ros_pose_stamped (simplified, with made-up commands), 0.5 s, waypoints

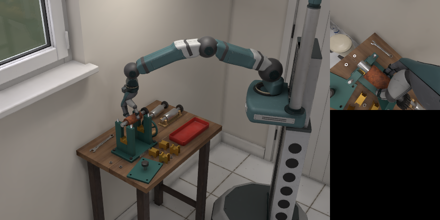R 670 245 177, -50 29 -82, 74 -35 -57, 34, tips 14 24 124, 24 73 126, 7 73 126. Base. Camera 168 1896 1266, 18 -84 -52, -98 -21 0
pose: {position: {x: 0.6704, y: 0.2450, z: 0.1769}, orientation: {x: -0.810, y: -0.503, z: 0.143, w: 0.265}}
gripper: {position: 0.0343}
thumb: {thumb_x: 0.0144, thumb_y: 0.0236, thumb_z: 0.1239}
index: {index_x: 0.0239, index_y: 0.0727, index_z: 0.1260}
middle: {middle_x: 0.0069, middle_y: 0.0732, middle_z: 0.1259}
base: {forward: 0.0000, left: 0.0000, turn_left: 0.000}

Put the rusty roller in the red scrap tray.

pose: {position: {x: 0.6237, y: 0.2246, z: 0.2369}, orientation: {x: -0.809, y: -0.508, z: 0.140, w: 0.262}}
gripper: {position: 0.0198}
thumb: {thumb_x: 0.0173, thumb_y: 0.0509, thumb_z: 0.1151}
index: {index_x: 0.0218, index_y: 0.0546, index_z: 0.1213}
middle: {middle_x: 0.0056, middle_y: 0.0578, middle_z: 0.1206}
